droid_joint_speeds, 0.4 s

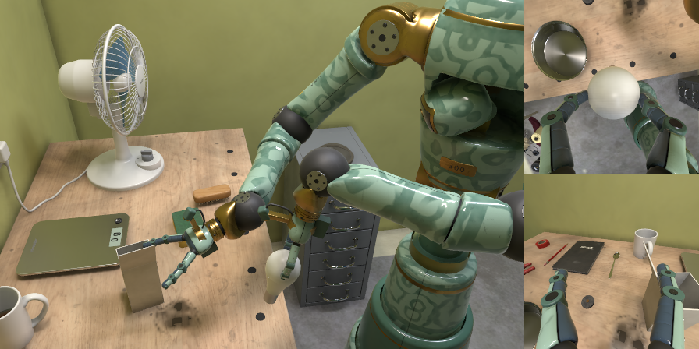R joints 8 40 -22 94 145 44 -8, 471 -340 176, 88 -40 -24, -42 -91 0, 83, tips 0 -50 97, 0 50 97. L joints 65 -4 -79 81 -127 84 -70, 370 -157 206, 19 -20 -96, -86 -50 -6, 46, tips 0 31 96, 0 -26 96. Torso joints 524. Camera 788 104 717, -66 -48 -57, -59 81 0

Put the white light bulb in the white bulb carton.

[-0.11, -0.03, 0.05, -0.06, -0.16, -0.05, 0.14, 0.00, 0.000, 0.000, 0.000, 0.000, 0.000, 0.000, 0.00, 0.00, 0.00, 0.00, 0.00, 0.00, 0.00, 0.63, 0.000, 0.000, 0.000, 0.000, 0.000, 0.000, 0.000]
